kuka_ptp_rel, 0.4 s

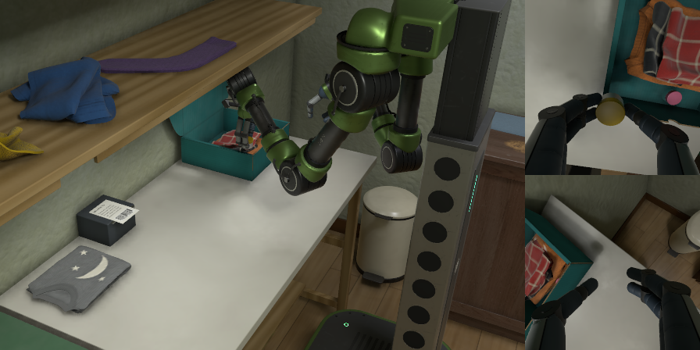R joints 46 -9 136 54 -97 107, 411 -385 128, 40 -7 -91, -69 -68 -25, 40, tips 0 -29 145, 12 28 147, -12 28 147. L joints -28 24 101 32 -98 135, 531 -76 136, 3 1 -100, 10 -99 0, 30, tips 0 23 145, 12 -23 146, -12 -25 146. Torso joints 557. Base. Camera -304 1533 1040, 38 -78 -49, -89 -45 3

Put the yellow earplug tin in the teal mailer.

R: PTP_REL {A1 0.00, A2 -0.03, A3 0.05, A4 0.00, A5 0.00, A6 0.01}
R: GRIP(39.8)
L: PTP_REL {A1 -4.10, A2 4.26, A3 -9.73, A4 0.16, A5 4.44, A6 -1.68}
L: GRIP(14.6)
L: SET_index({index_x 0.0, index_y -1.1, index_z 0.9})
